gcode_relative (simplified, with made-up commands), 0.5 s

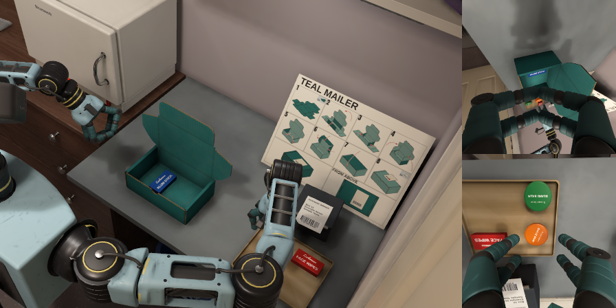R 496 -383 86, 0 1 -100, 1 100 1, 58, tips 19 -37 131, 19 37 131, -19 37 131, -19 -37 131. L 442 104 168, 28 -58 -77, 94 0 34, 0, tips 19 6 108, 19 -7 109, -19 -7 109, -19 6 108. Base. Camera -191 -603 1139, 59 32 -74, 55 -83 9

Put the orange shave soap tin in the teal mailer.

T1 G91 G1 X-0.7 Y-0.5 Z-1.0 A0.0 B0.0 C0.0 S57.8
T2 G91 G1 X0.0 Y-0.3 Z0.0
